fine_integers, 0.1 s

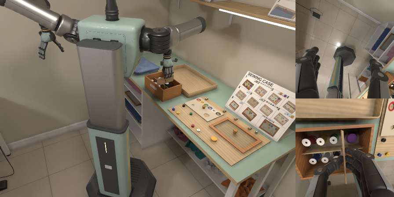R 500 -226 155, -8 -7 -99, -67 -74 11, 0, tips 0 -10 145, 23 7 146, 0 6 147, -23 6 146. L 198 527 369, 1 0 -100, 90 -43 1, 126, tips 0 76 145, 23 -74 147, 0 -74 147, -23 -74 147. Base. Camera -931 -437 917, 80 20 -56, 26 -97 2
49989,-22584,15477,28378,-10972,-756,0,0,-1010,14451,2303,732,14611,0,644,14692,-2303,634,14645,19825,52707,36947,26533,16718,51,12610,0,7572,14487,2303,-7406,14655,0,-7406,14655,-2303,-7406,14655,0,0,0

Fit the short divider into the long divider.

49969,-22586,14913,28383,-10967,-756,13,0,134,13946,2303,221,14403,0,-244,14302,-2303,-1,14382,19819,52713,36943,26537,16720,51,12610,0,7572,14487,2303,-7406,14655,0,-7406,14655,-2303,-7406,14655,-21,-2,3
